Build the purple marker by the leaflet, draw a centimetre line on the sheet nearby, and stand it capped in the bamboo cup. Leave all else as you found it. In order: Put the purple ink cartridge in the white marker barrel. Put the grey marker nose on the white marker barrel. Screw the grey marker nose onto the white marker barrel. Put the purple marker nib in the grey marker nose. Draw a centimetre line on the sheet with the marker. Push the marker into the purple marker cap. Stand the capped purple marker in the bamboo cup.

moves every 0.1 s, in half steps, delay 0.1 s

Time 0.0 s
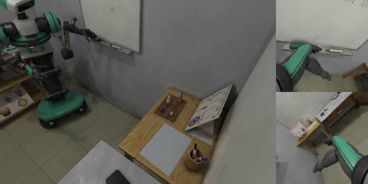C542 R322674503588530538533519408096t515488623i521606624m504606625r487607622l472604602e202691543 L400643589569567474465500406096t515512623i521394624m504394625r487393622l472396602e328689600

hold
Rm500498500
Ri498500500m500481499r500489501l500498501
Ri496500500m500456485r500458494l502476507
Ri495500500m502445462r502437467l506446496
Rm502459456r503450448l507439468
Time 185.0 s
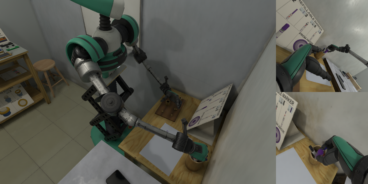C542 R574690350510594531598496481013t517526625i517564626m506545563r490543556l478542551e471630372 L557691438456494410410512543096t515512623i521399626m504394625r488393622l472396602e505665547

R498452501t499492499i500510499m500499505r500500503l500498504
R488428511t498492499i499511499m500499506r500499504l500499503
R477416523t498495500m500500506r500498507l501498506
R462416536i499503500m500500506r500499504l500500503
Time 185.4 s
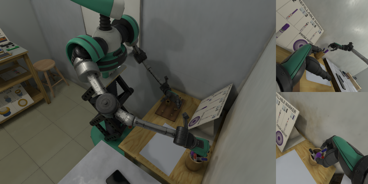C542 R572677352510595531598496481026t516518624i516575625m506544568r490541560l478540555e464627366 L557691438456494410410512543096t515512623i521399626m504394625r488393622l472396602e505665547

R457422543i499501500m500500505r500501504l500500503
R460440540r500500502l500500502
R472456529m500500502r500500502e464482479
R484478515
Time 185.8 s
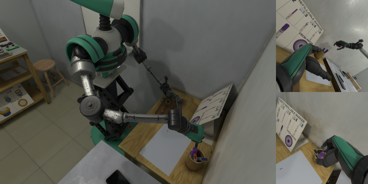C542 R565664360510595531598496481027t515518625i515576625m506544573r490541564l478540558e452624359 L556691438456494410410512543096t515512623i521399626m504394625r488393622l472396602e505665547

Rr500499501l501500501
Rr500499501
R500498500r500499501
Rl500499501
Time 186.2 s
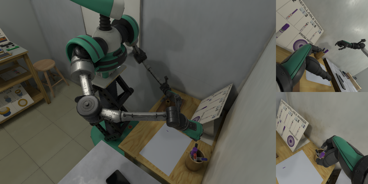C542 R564663361510594532598496481027t515518625i515576625m506544574r490540565l479540559e451623359 L557691438456494410410512543096t515512623i521399626m504394625r488393622l472396602e505665547

hold
R500500500
hold
hold
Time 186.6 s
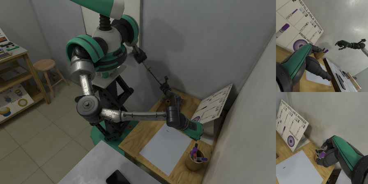C542 R564663361510594532598496481027t515518625i515576625m506544574r490540566l479539560e451623359 L557691438456494410410512543096t515512623i521399626m504394625r488393622l472396602e505665547

hold
hold
hold
hold
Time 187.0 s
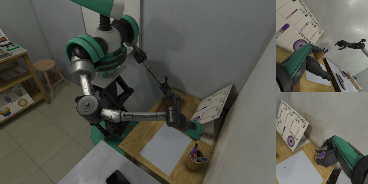C542 R564663361510594532598496481027t515518625i515576625m506544574r490540566l479539560e451623359 L557691438456494410410512543096t515512623i521399626m504394625r488393622l472396602e505665547

done
